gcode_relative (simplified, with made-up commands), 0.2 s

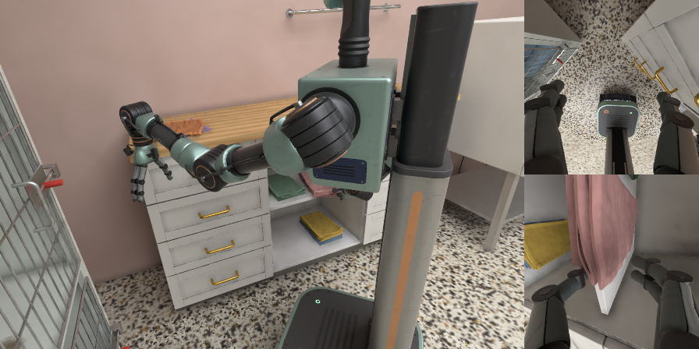R 180 -621 508, 58 -73 -37, 23 -29 93, 55, tips 0 -37 146, 12 35 146, -12 36 147. L 639 91 809, 0 0 -100, 0 -100 0, 126, tips 0 75 145, 12 -74 147, -12 -74 147. Camera -54 730 1249, 39 -81 -44, -91 -40 -7

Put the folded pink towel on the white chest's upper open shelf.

T1 G91 G1 X5.5 Y4.7 Z0.8
